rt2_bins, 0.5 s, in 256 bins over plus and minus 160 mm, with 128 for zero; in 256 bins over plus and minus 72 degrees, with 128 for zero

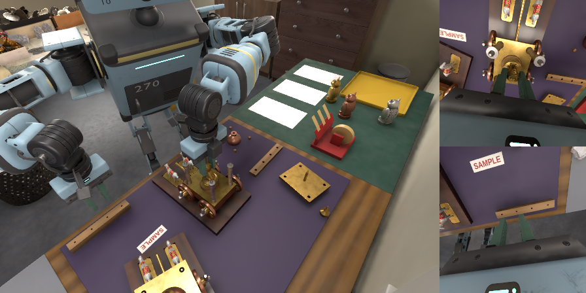R 474 -318 884, 0 2 -100, 31 -95 -2, 26. L 547 -40 912, -1 0 -100, -27 96 0, 24. Base. Camera 929 -213 1399, -62 35 -70, 52 86 -3

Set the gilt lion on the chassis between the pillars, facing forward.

0 128 128 128 128 128 128 194 128 127 123 128 128 130 254 128 128 128
